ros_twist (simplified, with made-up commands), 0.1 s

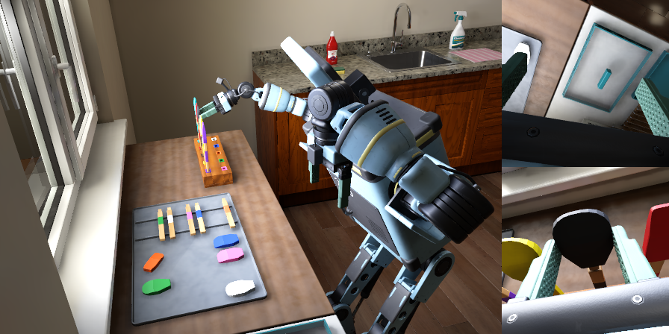R 368 -727 244, 91 -17 -38, -18 -98 1, 52. L 353 239 385, 0 0 -100, 0 100 0, 110. Base. Camera 814 972 903, -32 -83 -47, -92 38 -6

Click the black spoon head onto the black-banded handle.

right_twist: {linear: {x: 0.000, y: 0.002, z: -0.053}, angular: {x: 0.00, y: 0.00, z: 0.00}}
right_gripper: {position: 0.038}
left_twist: {linear: {x: 0.000, y: 0.000, z: 0.000}, angular: {x: 0.00, y: 0.00, z: 0.00}}
left_gripper: {position: 0.110}
cmd_vel: {linear: {x: 0.000, y: 0.000}, angular: {z: 0.00}}
